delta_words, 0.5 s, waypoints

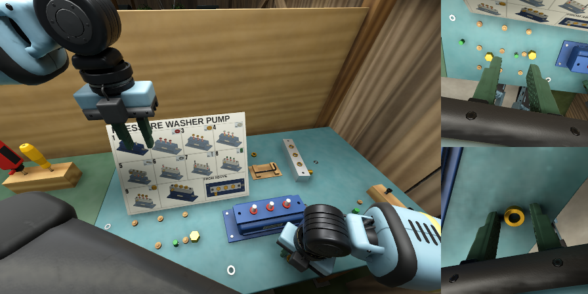R 197 533 123, 0 100 0, 77 0 -64, 37. L -174 233 266, 0 100 -1, 100 0 10, 32. Base. Camera 546, 0 68 73, 100 0 0

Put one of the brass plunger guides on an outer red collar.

R close 27 L right 0 B500500500
